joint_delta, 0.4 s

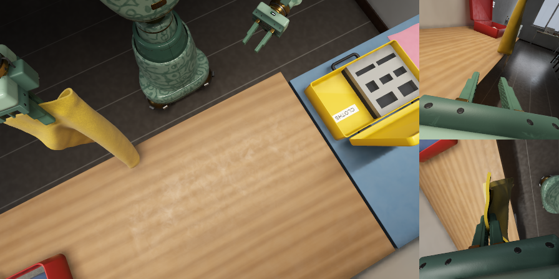R joints 135 56 -103 89 141 -121 -10, 521 -369 440, 26 -5 -96, -96 12 -26, 5. L joints 32 63 -46 106 150 -40 104, 469 182 167, 34 -91 -25, -94 -35 0, 39. Torso joints 323. Base. Camera 797 -168 874, -17 10 -98, 51 86 -1

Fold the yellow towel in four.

R500474483528489524585498 B500500500
